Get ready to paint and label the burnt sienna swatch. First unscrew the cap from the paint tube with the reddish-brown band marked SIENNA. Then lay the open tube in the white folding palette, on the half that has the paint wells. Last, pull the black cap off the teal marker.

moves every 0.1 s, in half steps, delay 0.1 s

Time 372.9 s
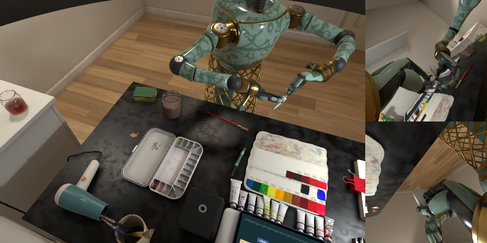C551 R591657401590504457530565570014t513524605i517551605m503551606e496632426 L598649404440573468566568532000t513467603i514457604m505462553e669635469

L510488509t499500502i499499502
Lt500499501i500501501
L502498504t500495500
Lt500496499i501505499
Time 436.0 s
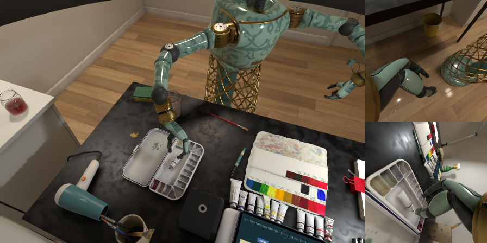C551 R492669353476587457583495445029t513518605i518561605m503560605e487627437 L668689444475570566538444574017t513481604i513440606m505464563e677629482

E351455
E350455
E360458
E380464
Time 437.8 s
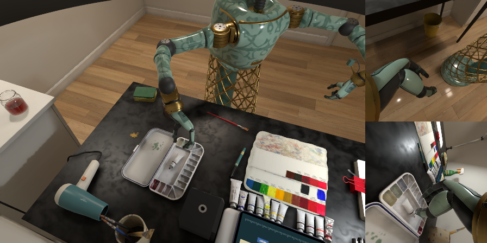C551 R498665363471587460585504448029t513518605i518561605m503560605e483626445 L668689444475570566538444574017t513481604i513440606m505464563e677629482

R560476605531488524500
R557482609537486526500
R554490612544486528500
R550496613548486528500
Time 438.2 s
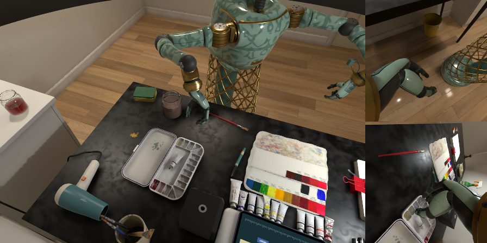C551 R511660390456587478586533461029t513518605i518561605m503560605e481625450 L668689444475570566538444574017t513481604i513440606m505464563e677629482

R544504614556484527500
R535512618563480526500
R522520618567476522500
R509528617571474516500
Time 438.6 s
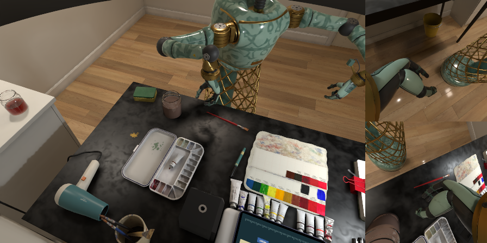C551 R519661412442581502580558486029t513518605i518561605m503560605e484624443 L668689444475570566538444574017t513481604i513440606m505464563e677629482

R493534615573470509500
R477536613572466503500
R460538609570464497500
R447538604568462492500e489496531
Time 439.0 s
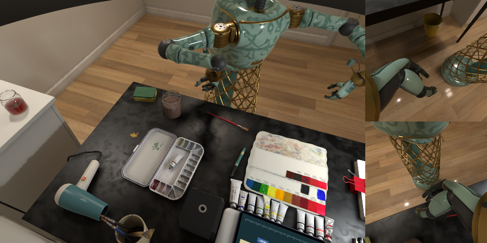C551 R517668437431568526572560535029t513518605i518561605m503560605e484625442 L668689444474571566538444574017t513481604i513440606m505464563e677629482

R435536600565460484500e488490535
R427532597562460481500e490486534
R421528593559458480500e492484527
R415524588556456477500
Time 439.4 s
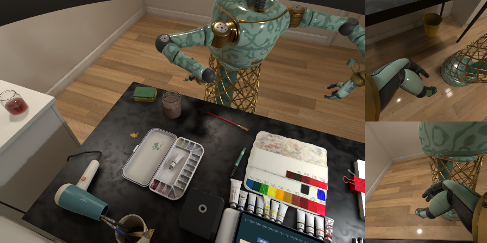C551 R503675458427559535559527576029t513518605i518561605m503560605e481623450 L668689444475571566538444574017t513481604i513440606m505464563e677629482

R412518586553454476500
R407512585551450477500
R405508586549448478500
R406504583547446479500
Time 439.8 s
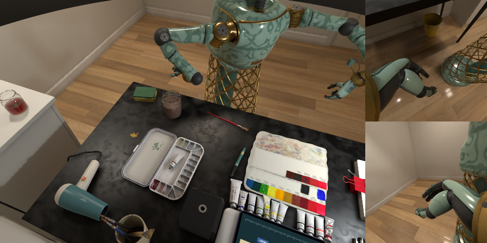C551 R481680479424558531524481595029t513518605i518561605m503560605e481619455 L668689444474571566538444574017t513481604i513440606m505464563e677629482

R409498580544446480500
R411494579541446483500
R414492580538444487500
R419488576536442488500
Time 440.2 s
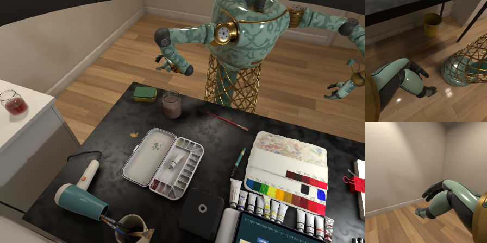C551 R464680493422560519487454588029t513518605i518561605m503560605e481620452 L668689444474570566538444574017t513481604i513440606m505464563e677629481

R428486566532446489500e523620467
R435486557527452493500e530632501
R441486556523454497500e531624544
R445486557521454498500
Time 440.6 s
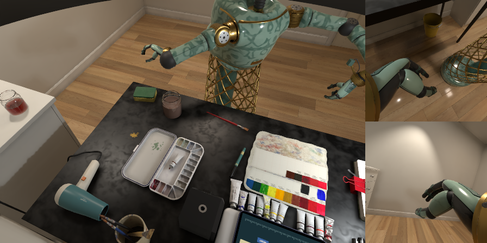C551 R447677508423563500449438559029t513518605i518561605m503560605e487651449 L668689444475570566538444574017t513481604i513440606m505464563e677629481

R448484558519452499500
R449484555518452501500
R456484550514456503500
R462486544512462504500
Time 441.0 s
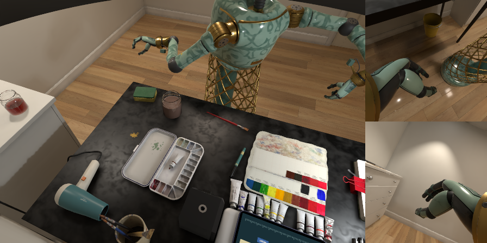C551 R435674519426565481433432529029t513518605i518561605m503560605e493662474 L668689444474571566538445574017t513481604i513440606m505464563e676629481

R469486536510468504500
R476488531509474505500
R481492523506480504500
R489496515503488503500
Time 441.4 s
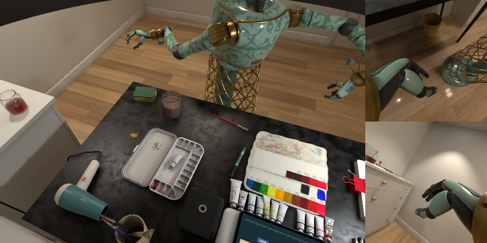C551 R429671526430565469430429509029t513518605i518561605m503560605e497657493 L668689445474571566538445574017t513481604i513440606m505464563e676630481

R495498509
hold
R500500500500500500500
hold
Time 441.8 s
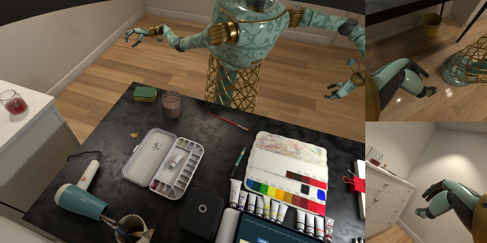C551 R428670527431564467431428506029t513518605i518561605m503560605e498655496 L668689445475571566538445574017t513481604i513440606m505464563e676630481

hold
R500504500 L500504500
R500510500e496506500 L500510500e500510500
R498518501e496514500 L498516501e500518500
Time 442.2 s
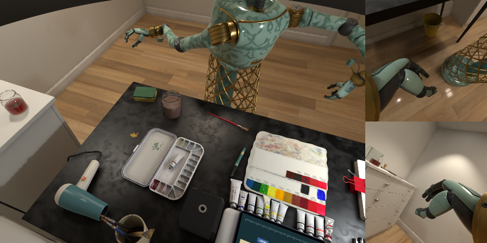C551 R428671527431564467430428506029t513518605i518561605m503560605e498656496 L668690444475571566538445574017t513481604i513440606m505464563e676630481

R498522501e498522501 L498522501e500522500
R500528500e500528500 L500528500e500528500
R500534500e500534500 L500534500e500536500
R500542500e500540500 L500540500e500540500
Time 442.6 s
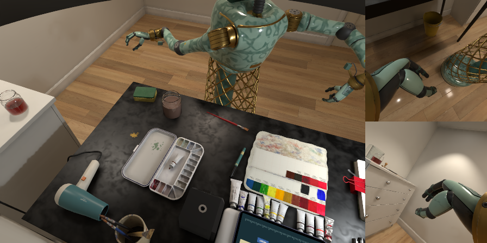C551 R428676527431564467431428506029t513518605i518561605m503560605e498660496 L668695444475571566538445574017t513481604i513440606m505464563e676634481

R500548500e501542502 L501546502e499542498
R500552500e503542503 L500552500e498546496
R500548500e503540501 L500548500e498544496
R500540500e500538500 L500540500e499540498
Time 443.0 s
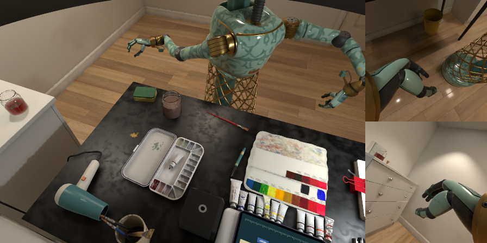C551 R428688527431564467431428505029t513518605i518561605m503560605e498671497 L668707445474570566538444574017t513481604i513440606m505464563e676646481

R500538500e500538500 L500538500e500538500
R500536500e500538500 L500536500e500536500
R500538500e500538500 L500538500e500536500
R498538501e498538501 L500538500e500536500
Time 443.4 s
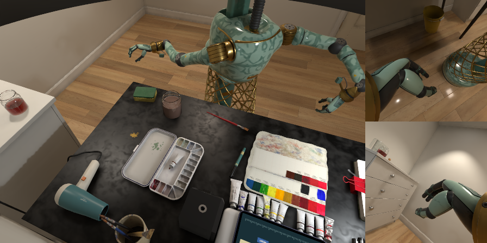C551 R428695527431564467431428505029t513518605i518561605m503560605e498677496 L668714445474571566538445574017t513481604i513440606m505464563e676652481

R498540501e498540501 L500538500e500540500
R500542500e500542500 L500540500e500542500
R500540500e500540500 L498542501e500542500
R500538500e500538500 L500540500e500540500
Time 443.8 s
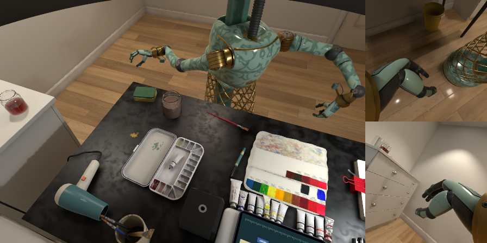C551 R428705527431564467431428505029t513518605i518561605m503560605e498688496 L668724445475571566538445574017t513481604i513440606m505464563e676663481

R500538500e500538500 L500538500e500538500
R500540500e500538500 L500538500e500538500
R500540500e500538500 L500538500e500538500
R500540500e501538502 L500538500e500538500
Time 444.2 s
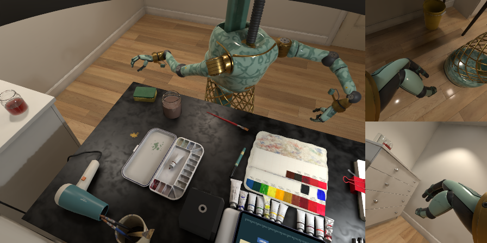C551 R428712527431564467431428506029t513518605i518561605m503560605e498694496 L668731445474571566538445574017t513481604i513440606m505464563e676670481

R500536500e500538500 L500536500e500536500
R500536500e498538501 L500536500e500536500
R500538500e498538501 L500538500e500538500
R500540500e500538500 L500540500e500538500
